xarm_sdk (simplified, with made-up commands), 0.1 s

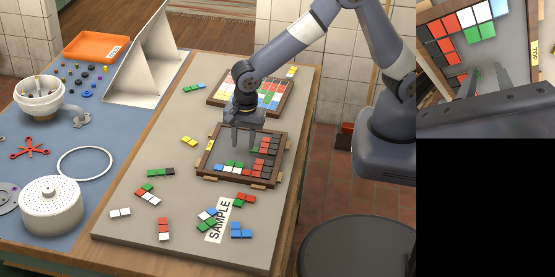R 483 205 73, 0 -1 -100, 100 -1 0, 37. Base. Camera 260 1429 1035, 20 -77 -61, -97 -26 0
arm.set_servo_cartesian([482.7, 204.5, 72.8, -180.0, 0.4, 89.4])
arm.set_gripper_position(288)
base.move(0.0, 0.0, 0.0)

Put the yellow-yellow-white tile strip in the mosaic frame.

arm.set_servo_cartesian([475.4, 153.5, 73.1, -179.9, 0.5, 88.9])
arm.set_gripper_position(289)
base.move(-0.2, 0.1, 0.0)
